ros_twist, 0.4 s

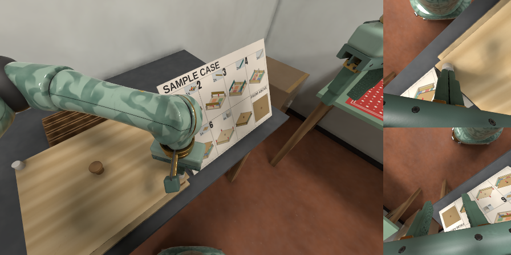R 404 -291 307, -1 -1 -100, -24 97 0, 52. L 344 29 103, 1 0 -100, 28 96 1, 0. Base. Head 0 52. Camera 162 0 516, 62 0 -79, 0 -100 0

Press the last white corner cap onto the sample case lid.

right_twist: {linear: {x: 0.000, y: 0.000, z: 0.000}, angular: {x: 0.00, y: 0.00, z: 0.00}}
right_gripper: {position: 0.052}
left_twist: {linear: {x: 0.001, y: 0.000, z: 0.022}, angular: {x: 0.00, y: 0.00, z: 0.00}}
left_gripper: {position: 0.005}
cmd_vel: {linear: {x: 0.000, y: 0.000}, angular: {z: 0.000}}
head: {pan: 0.00, tilt: 0.00}
